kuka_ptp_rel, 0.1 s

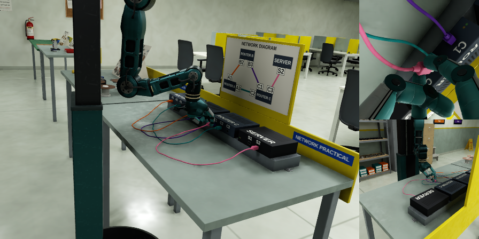R joints 26 -11 123 2 -111 -46, 379 -58 953, 62 25 -74, 69 26 67, 24, tips 0 30 107, 14 8 156, -13 8 156. Torso joints 812. Base. Camera -152 -1222 1369, 31 90 -30, 95 -31 7

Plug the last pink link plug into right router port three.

PTP_REL {A1 0.89, A2 1.34, A3 -1.22, A4 -0.23, A5 -0.27, A6 1.79}
GRIP(9.4)
